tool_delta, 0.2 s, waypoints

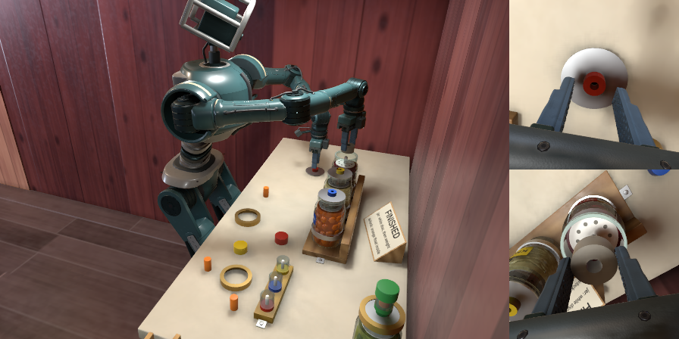R 344 567 1275, 0 100 1, 68 0 73, 46. L 272 745 1480, 0 100 0, 34 1 94, 42. Base. Camera 791, 1 47 88, 100 -2 0

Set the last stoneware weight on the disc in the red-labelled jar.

R500500500500500500496 L500500500 B500500500
